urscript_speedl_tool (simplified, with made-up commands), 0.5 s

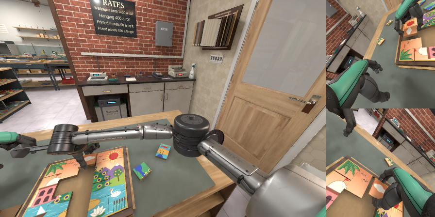R -293 407 299, 0 100 -1, -36 1 93, 52, tips 15 13 125, 23 79 125, 6 80 126, -10 43 56, -22 42 52. L -538 385 278, 0 100 -1, -48 -1 -88, 66, tips 15 -6 124, 24 -87 125, 6 -87 125, -10 -40 66, -22 -39 59. Base. Camera 467, 2 47 88, 100 -5 0

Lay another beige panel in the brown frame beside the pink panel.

right: speedl(in_tool([0.007, -0.005, 0.012, 0.00, 0.01, -0.01]), a=5)
right: rq_move(157)
right: set_thumb([0.000, 0.000, 0.000])
right: set_index([0.000, 0.000, 0.000])
right: set_middle([0.000, 0.000, 0.000])
right: set_ring([0.000, 0.000, 0.000])
right: set_little([0.000, 0.000, 0.000])
left: speedl(in_tool([0.000, 0.000, 0.000, 0.00, 0.00, 0.00]), a=5)
left: rq_move(79)
left: set_thumb([0.000, 0.000, 0.000])
left: set_index([0.000, 0.000, 0.000])
left: set_middle([0.000, 0.000, 0.000])
left: set_ring([0.000, 0.000, 0.000])
left: set_little([0.000, 0.000, 0.000])
set_base([0.000, 0.000, 0.000])
